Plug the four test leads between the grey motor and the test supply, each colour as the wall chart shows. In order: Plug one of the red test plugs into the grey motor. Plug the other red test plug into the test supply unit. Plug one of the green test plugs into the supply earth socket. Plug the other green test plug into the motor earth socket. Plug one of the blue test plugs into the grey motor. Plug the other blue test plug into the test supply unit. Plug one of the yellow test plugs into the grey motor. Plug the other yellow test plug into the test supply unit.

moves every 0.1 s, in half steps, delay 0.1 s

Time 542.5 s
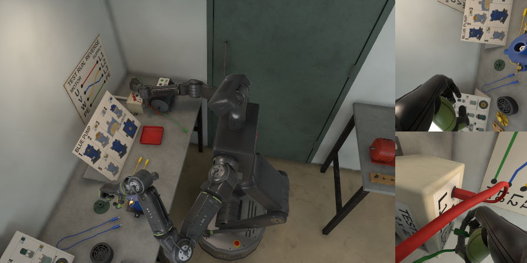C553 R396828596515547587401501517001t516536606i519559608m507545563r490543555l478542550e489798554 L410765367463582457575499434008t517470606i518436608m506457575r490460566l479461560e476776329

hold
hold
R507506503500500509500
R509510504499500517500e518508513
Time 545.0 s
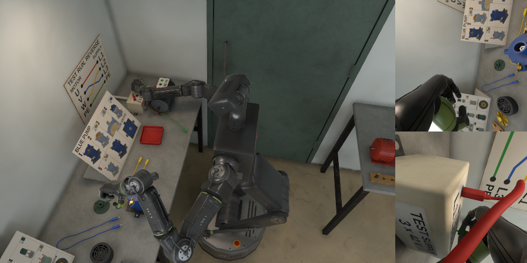C553 R397832596511549587402492517001t515537606i518560608m507545563r490543555l478542550e492800556 L409765367463582457575499434008t517470606i518436608m506457575r490460566l479461560e476777329

hold
hold
hold
R504498502i500498499
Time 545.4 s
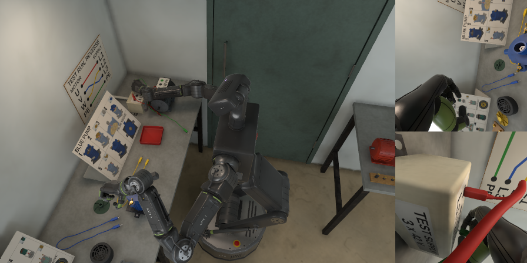C553 R397832597511548587402492517004t514535606i518562608m507546563r490543555l478542550e492801556 L410765367463582457575499434008t517470606i518436608m506457575r490460566l479461560e476776329

R504496502500502500500
R501488503497504497500
R498476504497504492500t503504500i500499500m500498512r500497511l501497509
R498470504495504491500i500501500
R500472500495504491500t503499500i500500501
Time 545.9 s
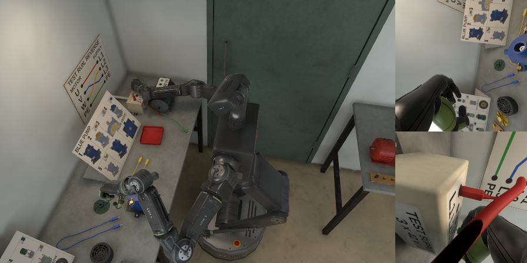C553 R397830597516549586402497520001t516536606i518561608m507543569r490540561l479539555e489798555 L410765368463582457575499434008t517470606i518436608m506457575r490460566l479461560e476776329

R500482500t501504497i501493497m500500501r500500501l500500501
R500494500t502512492i503485492m500500497r500500497l500501498
R502506501t502518488i504481488l501500497
R502512501m500500497r500500497l501501497
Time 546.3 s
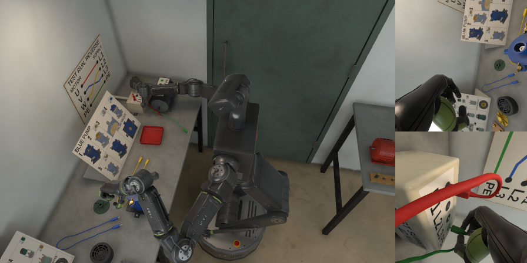C553 R397827597518550585402500521000t518537605i519559607m507543572r490540564l479539558e488797554 L410765368463582457575499434008t517470606i518436608m506457575r490460566l479461560e476776329

R503522499t503518489m500500497r500500497
R501526498m500500497r500500497l500500498
R501524498m500500497r500500497l500500498
Rm500500497r500500497l500500498
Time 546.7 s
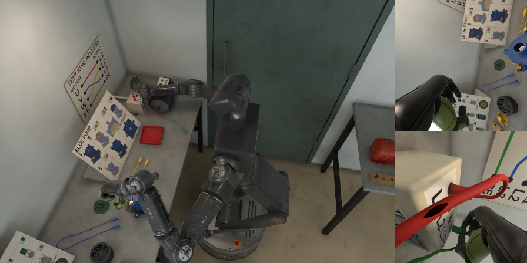C553 R397828597518549585402499521000t515538605i518560607m507543568r490540560l479540555e488797553 L410765367463582457575500434008t517470606i518436608m506457575r490460566l479461560e476777329

R503520499
Rm500500497r500501498l500501498
hold
hold
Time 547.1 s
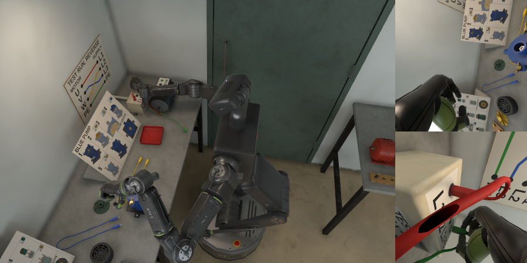C553 R397829597518550585402499521000t515538605i518559607m507543565r490540558l479540552e488798553 L410765367463582457575500434008t517470606i518436608m506457575r490460566l479461560e476777330

R503522499m500501499r499501499l500501499
R503526499
R505530498
R503526499i503483490m500501499r500502499
